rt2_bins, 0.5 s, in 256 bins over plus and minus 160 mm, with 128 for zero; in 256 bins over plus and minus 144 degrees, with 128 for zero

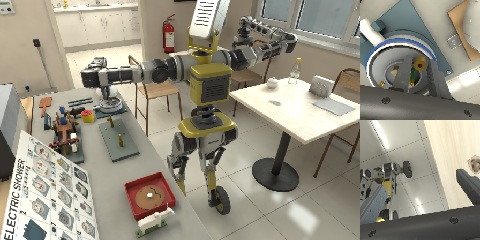R 288 -404 241, 0 0 -100, 0 -100 0, 110. L 352 473 70, 0 0 -100, 76 -65 0, 25. Base. Camera -966 480 697, 79 -29 -54, -34 -94 -1

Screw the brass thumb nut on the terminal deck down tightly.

0 128 128 128 128 128 128 0 128 128 128 128 128 129 253 128 128 128
